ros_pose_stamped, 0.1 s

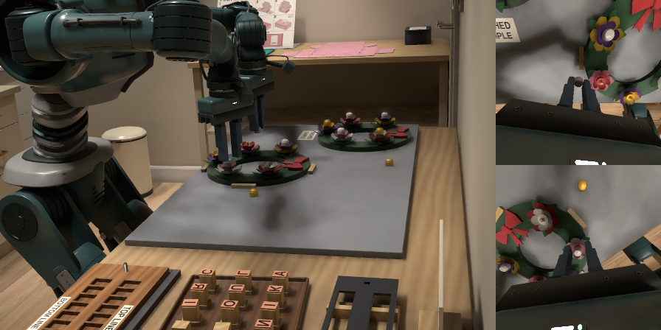R 320 -22 76, 0 0 -100, -54 -84 0, 25. L 326 192 82, 0 0 -100, -26 -97 0, 16. Base. Camera 702 -1291 453, -25 92 -29, 97 24 -7
right_pose: {position: {x: 0.3199, y: -0.0216, z: 0.0758}, orientation: {x: -0.960, y: 0.281, z: 0.000, w: 0.001}}
right_gripper: {position: 0.0247}
left_pose: {position: {x: 0.3257, y: 0.1921, z: 0.0816}, orientation: {x: -0.991, y: 0.132, z: -0.001, w: 0.001}}
left_gripper: {position: 0.0157}
base: {forward: 0.0000, left: 0.0000, turn_left: 0.000}

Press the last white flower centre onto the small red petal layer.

right_pose: {position: {x: 0.3465, y: -0.0528, z: 0.0793}, orientation: {x: -0.949, y: 0.315, z: -0.001, w: 0.001}}
left_pose: {position: {x: 0.3162, y: 0.1555, z: 0.0815}, orientation: {x: -0.991, y: 0.132, z: -0.001, w: -0.001}}
left_gripper: {position: 0.0000}
base: {forward: -0.0001, left: -0.0001, turn_left: 0.000}
